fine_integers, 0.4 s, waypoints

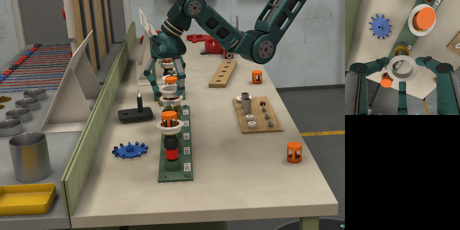R 516 241 213, -1 0 -100, -100 -7 1, 68, tips 0 -42 152, 37 21 152, -37 21 152. Base. Camera 346 1665 668, 11 -93 -35, -99 -9 -7
51573,24097,21328,22975,-21349,-130,6823,0,-4230,15231,3651,2108,15226,-3705,2139,15215,0,0,0

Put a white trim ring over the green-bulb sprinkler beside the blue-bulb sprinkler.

51875,23990,20377,22931,-21494,-44,5325,0,-3686,15166,2899,1636,15057,-2997,1792,15070,-4,-1,2
